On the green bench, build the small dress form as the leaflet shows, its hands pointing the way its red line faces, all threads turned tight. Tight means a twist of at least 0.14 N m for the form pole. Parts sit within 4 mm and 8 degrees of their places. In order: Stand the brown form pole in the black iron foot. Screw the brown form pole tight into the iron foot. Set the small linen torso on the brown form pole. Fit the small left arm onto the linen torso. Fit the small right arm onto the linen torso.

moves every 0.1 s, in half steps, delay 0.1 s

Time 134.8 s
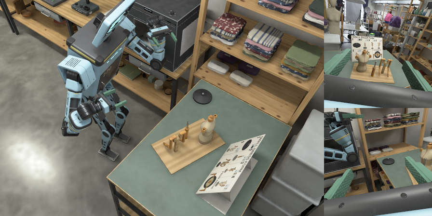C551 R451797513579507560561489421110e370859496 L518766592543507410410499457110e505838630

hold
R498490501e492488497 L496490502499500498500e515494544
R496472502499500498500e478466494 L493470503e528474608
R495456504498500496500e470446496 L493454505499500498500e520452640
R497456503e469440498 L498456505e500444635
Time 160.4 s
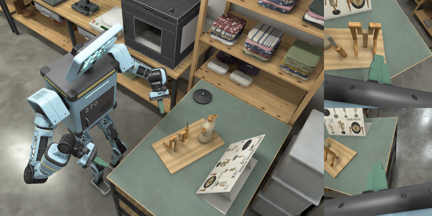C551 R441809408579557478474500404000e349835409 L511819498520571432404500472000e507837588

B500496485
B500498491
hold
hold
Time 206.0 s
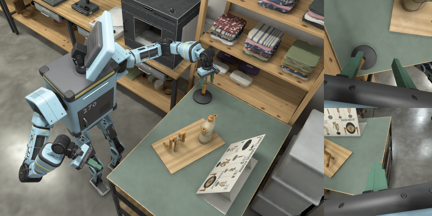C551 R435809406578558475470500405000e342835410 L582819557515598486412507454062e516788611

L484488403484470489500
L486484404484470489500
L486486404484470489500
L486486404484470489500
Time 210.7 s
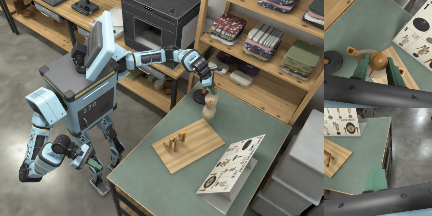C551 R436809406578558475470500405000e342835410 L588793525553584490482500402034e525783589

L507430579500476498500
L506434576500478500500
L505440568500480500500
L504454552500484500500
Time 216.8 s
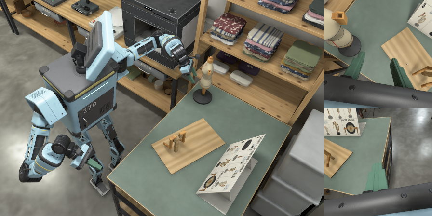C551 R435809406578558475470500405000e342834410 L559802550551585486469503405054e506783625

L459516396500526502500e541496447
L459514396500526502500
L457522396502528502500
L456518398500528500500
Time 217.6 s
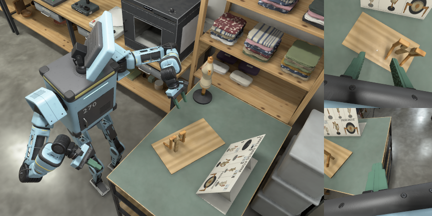C551 R435809406578558475470500405000e342835410 L539810505541586469434504425054e523785595

L451530403500528500500e517506422
L452528411500526502500e513510423
L456532420502522502500e510514429
L467520439500518500500
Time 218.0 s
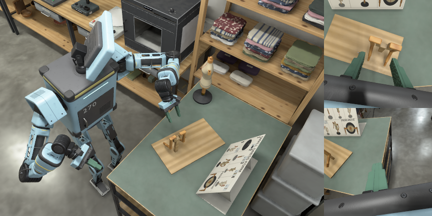C551 R435809406578558475470500405000e342835410 L527817484533586462420504440054e527788578

L477514459500512500500
L489508482
hold
hold
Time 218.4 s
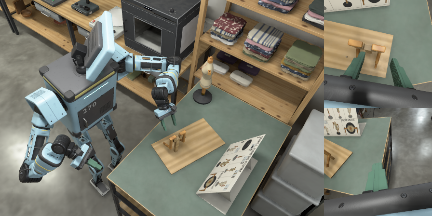C551 R435809406578558475470500405000e342835410 L522820474529587460415505448054e527789569

hold
hold
L503512494
L509526487
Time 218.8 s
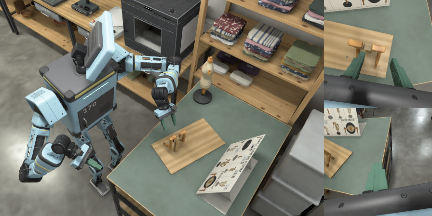C551 R435809406578558475470500405000e342835410 L522820474529587459415504448054e527789569

L514544478498500500500
L517554473
L517554475
L514540480
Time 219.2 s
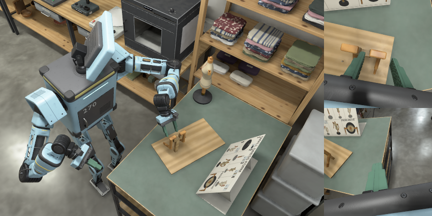C551 R435809406578558475470500405000e342835410 L525831469529586459415504448054e527794566

L509528487
L505516493
hold
L500502500
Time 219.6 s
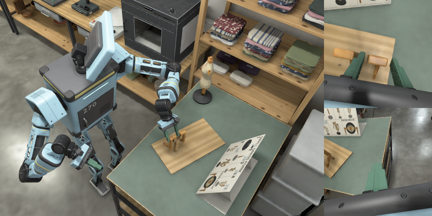C551 R435808406578558475470500405000e342835410 L527836467529586459415504448054e527797564

hold
L500500500
L500500500498500500460
L500500500500500500460
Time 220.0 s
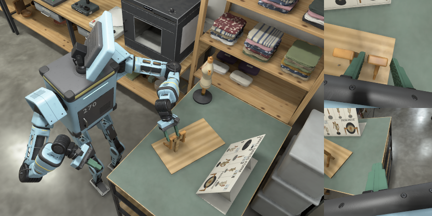C551 R435809406578558475470500405000e342835410 L527836467529586459415504448051e526797564

L500500500500500500460
L500500500500500500490
L500498500500500500490
L500492500500500500490
L500482500
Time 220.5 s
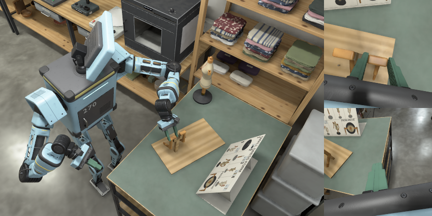C551 R435809406578558475470500405000e342835410 L527836467529586458415504448041e526797564

L500470500
L500466500
L500470500
L500478500
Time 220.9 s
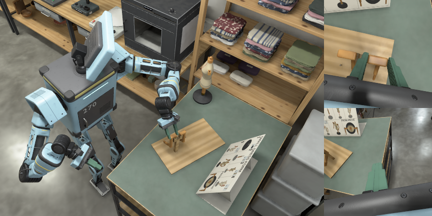C551 R435808406578557475470500405000e342835410 L527830467530586458415504448041e527795564

L500488500
hold
hold
L495498515500498500500
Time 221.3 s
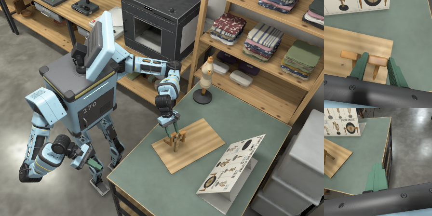C551 R435809406578558475470500405000e342835410 L527827467530586458415504448041e527793564

L489494535500492500500e501490527
L484486560500486502500e500486545
L482480582502482502500e499486559
L490476596502478502500e494484572
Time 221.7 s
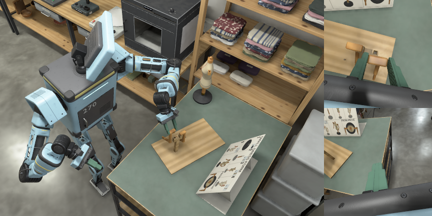C551 R435808406578557475470500405000e342835410 L525826474532586460418504443041e527792570

L501472602502476502500
L513466600502474502500
L528466599502474502500
L543462594500476502500
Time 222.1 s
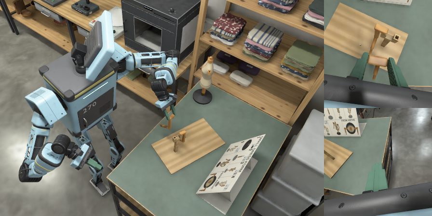C551 R435808406578557475470500405000e342834411 L525820496537587466429503429041e525788587

L554460590500476502500
L561460585500476500500
L565460578500478500500
L567460576500478500500
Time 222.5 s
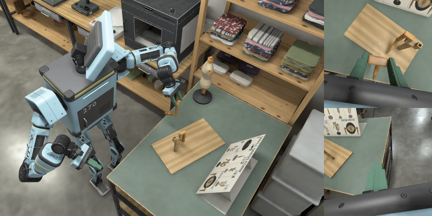C551 R435808406578557475470500405000e342835411 L537811515542587473443502418041e520785604

L569460576498478500500
L568462578498478500500
L568464580500478500500
L566466582500478500500
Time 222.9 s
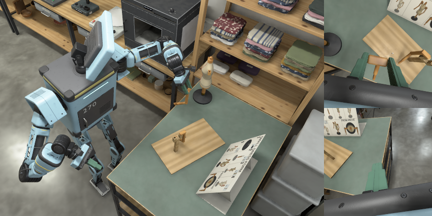C551 R435809406578557475470500405000e342834411 L552803532545587479458501409041e515784614

L565468584500478500500
L563470585498478498500
L561472587498478498500
L557476584500478498500
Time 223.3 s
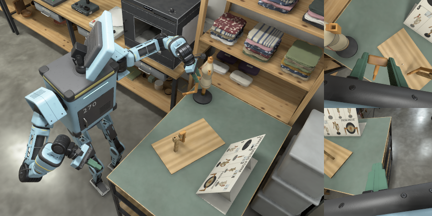C551 R435809406578558475470500405000e342834411 L567795550548587487473500404041e511783619

L552480577500480498500
L540486559500486498500
L525490539500492498500
L511494518500496498500
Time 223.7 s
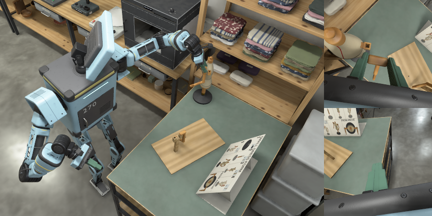C551 R435809406578558475470500405000e342834411 L578791566550586493487500401041e509782622

L503498505
hold
hold
L506502499
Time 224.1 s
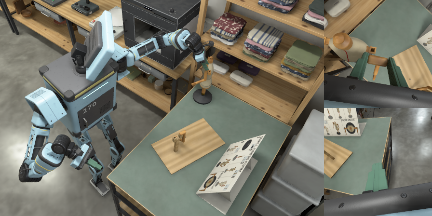C551 R435809406578558475470500405000e342834411 L580790568551586494489500401041e509782622

L515504499500498500500
L525508499
L531512498
L525516499
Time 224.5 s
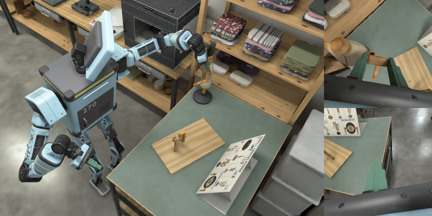C551 R435809406578558475470500405000e342834411 L584792568551586495490500401041e510783620

L515520499
L506520499
L500520500
L500522500
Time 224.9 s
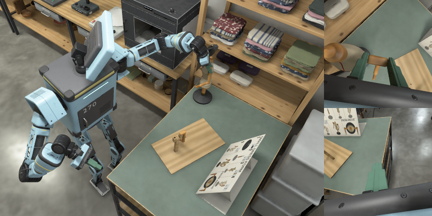C551 R435809406578558475470500405000e342834411 L587796568551586495490500401041e510783619

L500522502
L500516500
L500510500
L500506500
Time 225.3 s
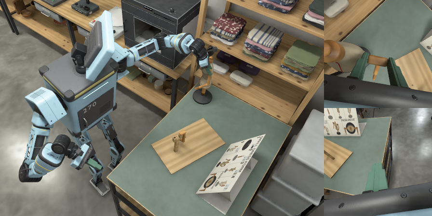C551 R435809406578558475470500405000e342834411 L587800568551586495489500401041e509784621

hold
L500502500
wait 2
L500504500
L500508500
hold
